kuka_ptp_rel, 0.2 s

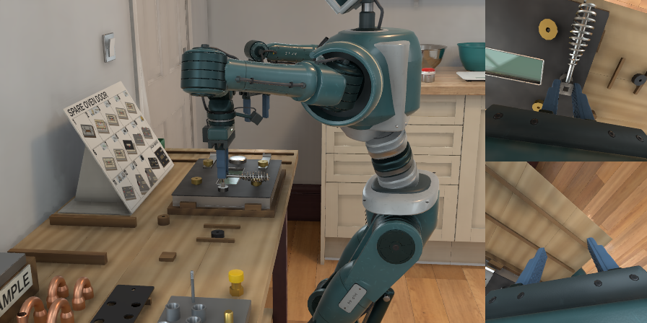R joints 74 67 -69 109 -94 97 67, 425 -330 127, 1 0 -100, -44 -90 -1, 70. L joints 107 49 -114 129 92 -75 -91, 342 173 97, 0 1 -100, -19 98 1, 21. Torso joints 394. Base. Camera -225 1559 558, 33 -90 -28, -94 -34 -2

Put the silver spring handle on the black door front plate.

L: PTP_REL {A1 -0.58, A2 -0.13, A3 -0.28, A4 -0.11, A5 -0.72, A6 0.37, A7 0.16}
L: GRIP(11.4)
